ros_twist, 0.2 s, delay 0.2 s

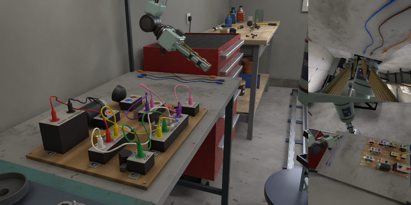R 532 -211 88, -63 53 -57, -57 -81 -12, 22. Base. Camera 1008 1031 397, -17 -92 -34, -98 20 -5

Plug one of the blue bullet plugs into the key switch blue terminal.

twist: {linear: {x: -0.018, y: 0.008, z: -0.032}, angular: {x: -0.03, y: 0.03, z: 0.00}}
gripper: {position: 0.022}
cmd_vel: {linear: {x: 0.000, y: 0.000}, angular: {z: 0.00}}
